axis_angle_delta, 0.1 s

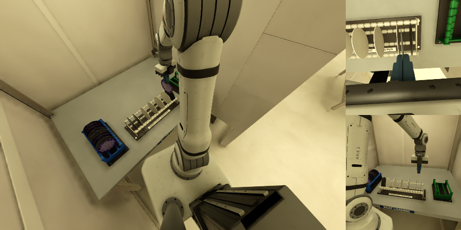R 488 -103 213, 0 1 -100, 35 -94 -1, 0. Camera -14 117 682, 48 -25 -84, -46 -89 0

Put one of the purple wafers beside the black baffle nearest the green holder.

position: 0.2 -0.3 -4.5; rotation: -0.31 0.21 -0.93 1.0
